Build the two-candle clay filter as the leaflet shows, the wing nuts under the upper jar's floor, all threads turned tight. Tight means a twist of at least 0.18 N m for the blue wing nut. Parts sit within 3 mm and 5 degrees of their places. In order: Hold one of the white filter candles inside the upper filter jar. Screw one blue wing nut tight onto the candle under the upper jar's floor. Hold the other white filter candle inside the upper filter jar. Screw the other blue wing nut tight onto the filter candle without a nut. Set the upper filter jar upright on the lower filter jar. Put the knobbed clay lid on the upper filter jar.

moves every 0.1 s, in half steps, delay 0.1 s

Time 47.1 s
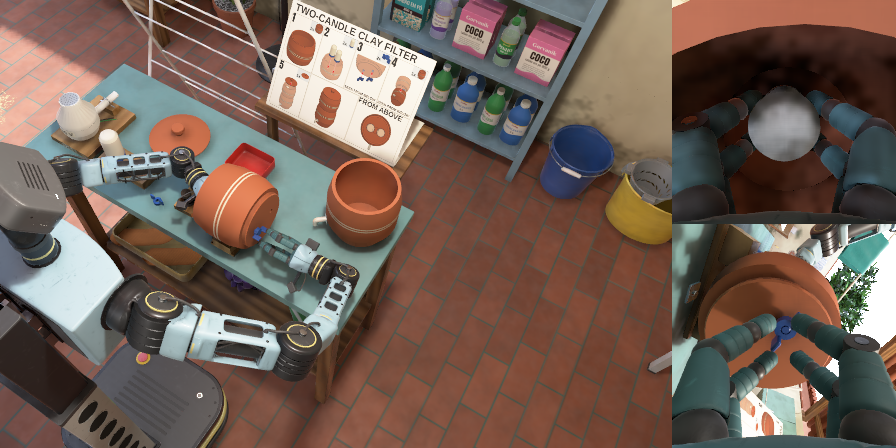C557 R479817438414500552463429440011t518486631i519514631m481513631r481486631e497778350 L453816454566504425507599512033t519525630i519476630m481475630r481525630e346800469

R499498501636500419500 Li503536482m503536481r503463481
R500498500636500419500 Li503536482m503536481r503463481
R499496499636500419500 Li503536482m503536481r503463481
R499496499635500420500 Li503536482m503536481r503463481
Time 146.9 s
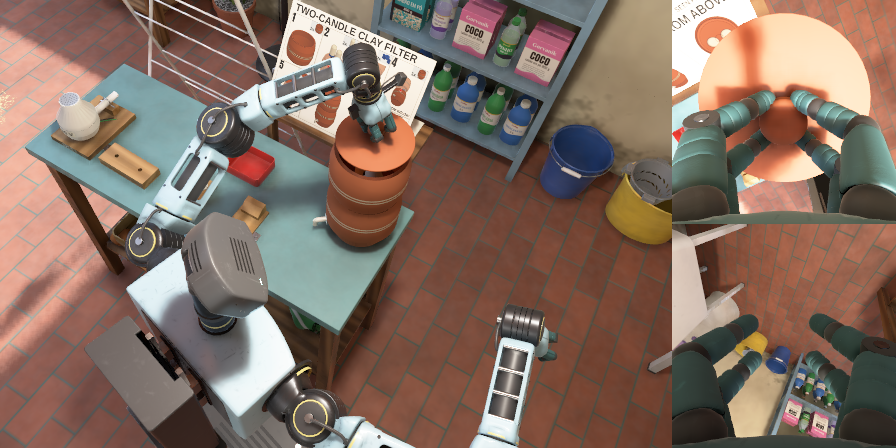C557 R622786358539591515410535524040t518472631i519528631m481528631r481472631e569750281 L540741468525595516553501415011t520512629i519485629m481484630r481515630e459724447

L497500500i502538473m502541470r502459470
L496508501499500501500i502538473m502541470r502459470
L496518501497500503500i502538473m502541470r502459470
L496526501498500504500i502538473m502541470r502459470
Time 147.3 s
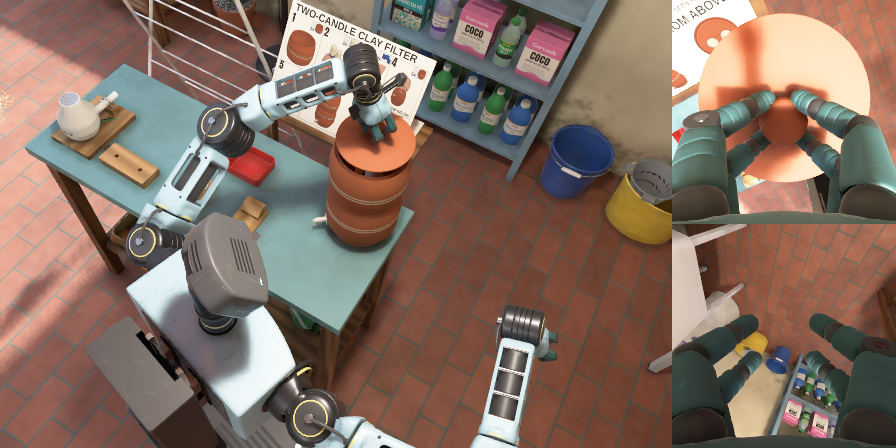C557 R622786358539591515410535524040t518472631i519528631m481528631r481472631e569750281 L540742468525596516553501415011t520513629i519485629m481484630r481515630e459725448

L496530501498500504500i502538473m502541470r502459470
L494530500i502538473m502541470r502459470
L494524500i502538473m502541470r502459470
L493518498499500501500i502538473m502541470r502459470
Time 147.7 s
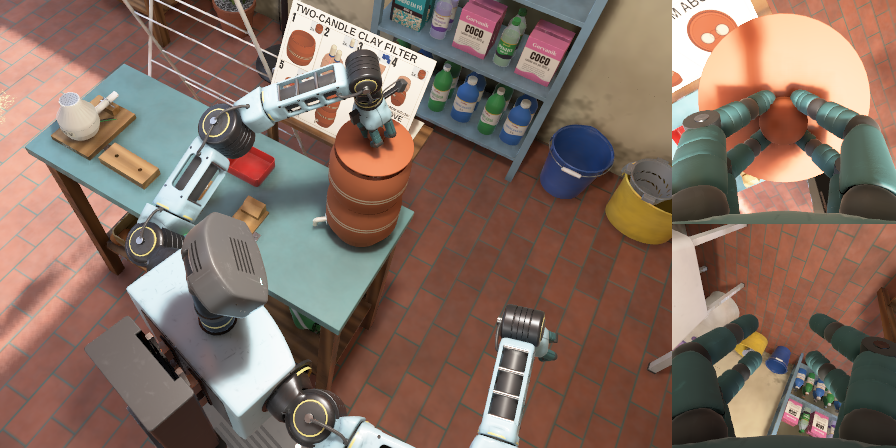C557 R622786358539591515410535524040t518472631i519528631m481528631r481472631e569750281 L541747468523596515553501415011t520513629i519485629m481484630r481515630e459727449

L494510500i502538473m502541470r502459470
Li502538473m502541470r502459470
Li502538473m502541470r502459470
Li502538473m502541470r502459470
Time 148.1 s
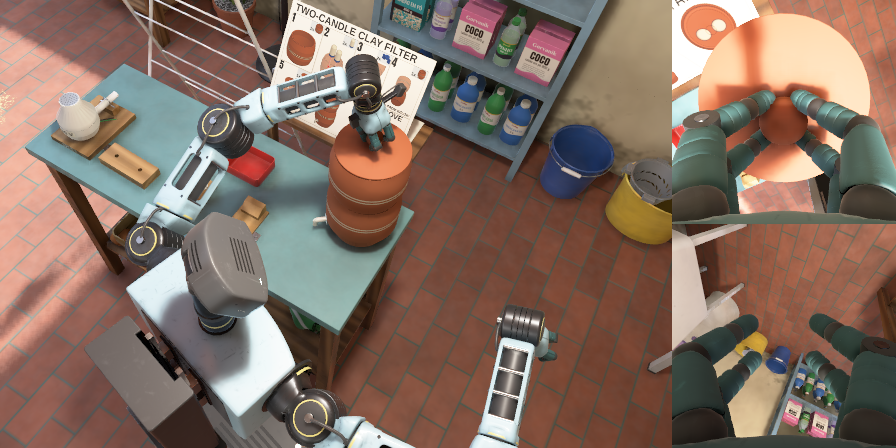C557 R622786358539591515410535524040t518472631i519528631m481528631r481472631e569750281 L540750468522596515553501415011t520513629i519485629m481484630r481515630e458728450

Li502538473m502541470r502459470
Li502538473m502541470r502459470
Li502538473m502541470r502459470
Li502538473m502541470r502459470
Li502538473m502541470r502459470
L492496500i502538473m502541470r502459470
L490496498i502538473m502541470r502459470
Li502538473m502541470r502459470
Li502538473m502541470r502459470
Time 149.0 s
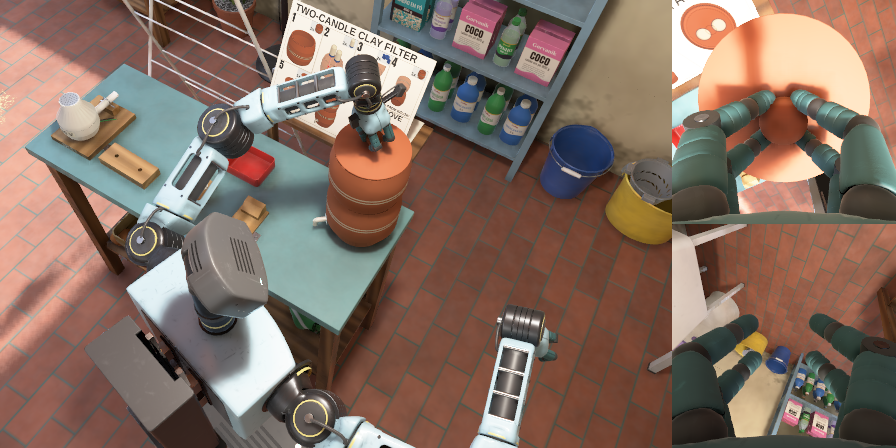C557 R622786358539591515410535524040t518472631i519528631m481528631r481472631e569750281 L540750468522596515552501415011t520513629i519485629m481484630r481515630e458728450

Li502538473m502541470r502459470
Li502538473m502541470r502459470
Li502538473m502541470r502459470
L496500498t499482491i502533480m502535478r502465478
L496502498t499493497i501514494m501515494r501485494
L497506500t500501500i500499500m500499500r500501500
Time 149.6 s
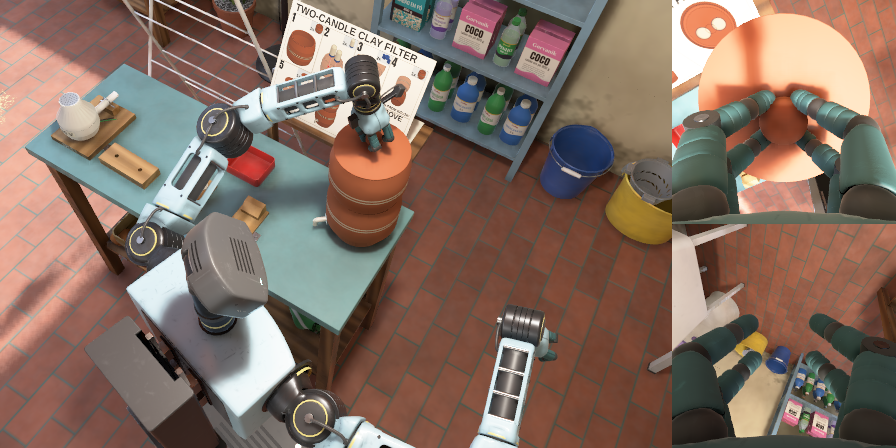C557 R622786358539591515410535524040t518472631i519528631m481528631r481472631e569750281 L540750468522596515553501415012t520513629i519485630m481483630r481516630e458728450

Lt500503500i500497500m500497500r500503500
L497504500t500504500i500496500m500495500r500504500
Lt499517501i500484500m500484500r500516500
Lt499521501i500481501m500482500r500518500
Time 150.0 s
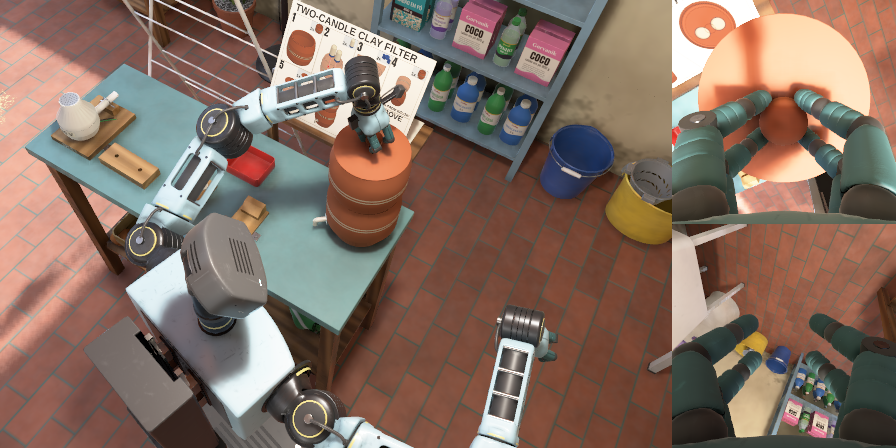C557 R622786358539591515410535524040t518472631i519528631m481528631r481472631e569750281 L540751468522596515553501415024t520519630i519479630m481477630r481521631e458729451

L496498501t499516501i500485501m500488500r500514500
L494494500t499506501i500494501m500496501r500505500
L493486498
L493476498t500498500i500501500
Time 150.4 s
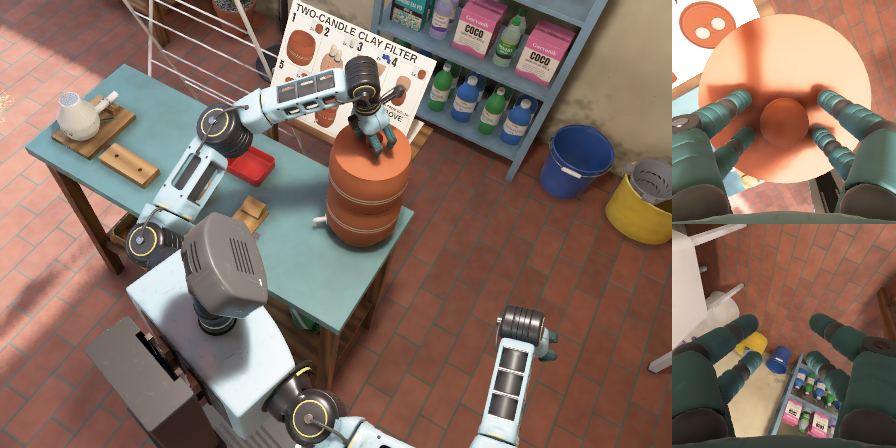C557 R622786358539591515410535524040t518472631i519528631m481528631r481472631e569750281 L540750468522596515553501415052t519534631i519466631m481466631r481534631e458728450

L492462497t500499500m500501500
L488448495
L467448500503500497500
L444456509506500495500
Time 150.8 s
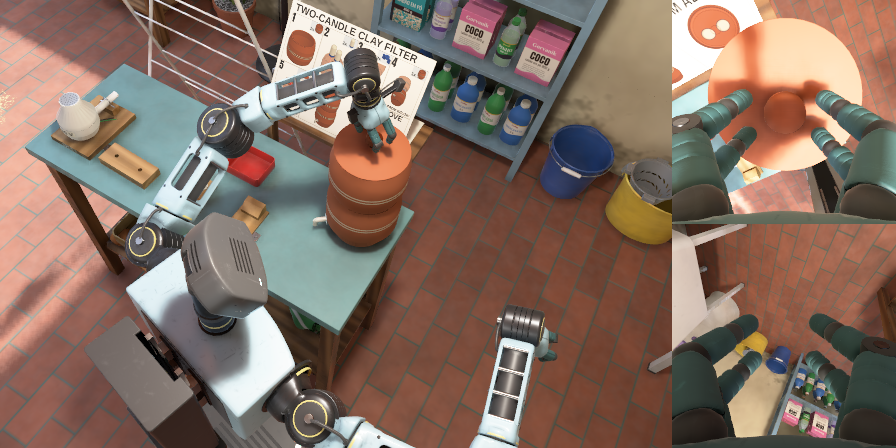C557 R622786358539591515410535524040t518472631i519528631m481528631r481472631e569750281 L538744468523596515552501415050t519533631i519467631m481467631r481533631e458725449

L418472522509500495500
L398488532509500495500
L381506541509500498500
L371520548509500498500
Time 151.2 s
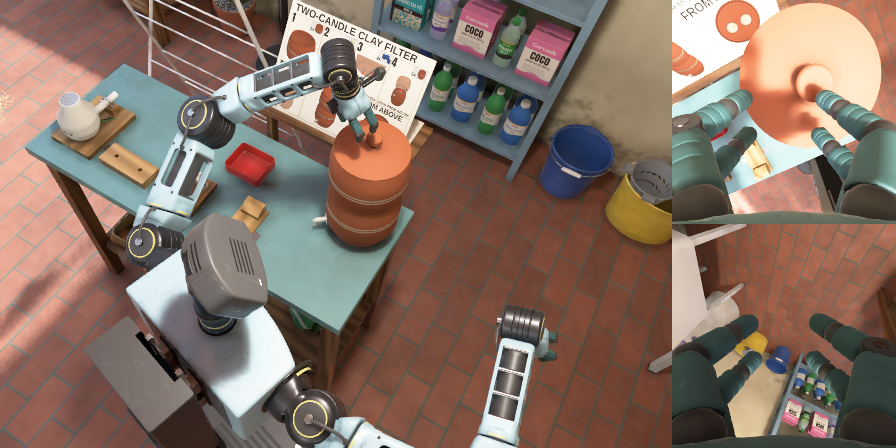C557 R622786358539591515410535524040t518472631i519528631m481528631r481472631e569750281 L525740473526595520553504415050t519533631i519467631m481467631r481533631e444726456

L364536552510498502500
L360548550511496503500e367542528
L366554545513494502500
L376554535515494502500
